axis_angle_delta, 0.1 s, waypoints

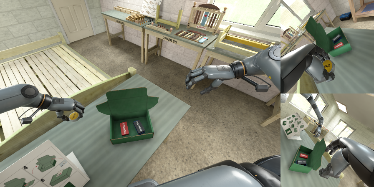R 399 -342 1151, 17 38 -91, 37 83 41, 60, tips 16 8 123, 27 85 125, 6 85 124, -16 85 121. L 506 225 992, 0 1 -100, -18 98 1, 44, tips 17 -16 123, 26 -75 125, 6 -78 125, -15 -71 121. Base. Head -15 48. Camera 126 -21 1506, 65 -17 -74, -26 -97 0

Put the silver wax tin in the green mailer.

right position: 0.0 0.0 0.0; rotation: -0.79 0.48 -0.38 0.1; gripper: 6.0; thumb: 0.0 0.0 0.0; index: 0.0 0.0 0.0; ring: 0.0 0.0 0.0
left position: -3.7 -6.4 0.8; rotation: -0.30 0.27 -0.91 1.7; gripper: 3.0; thumb: 0.0 -0.5 0.0; index: 0.0 0.4 -0.1; middle: 0.0 0.2 0.0; ring: -0.1 -0.1 0.0
base: 0.0 0.0 0.1
head: 0.8 0.3
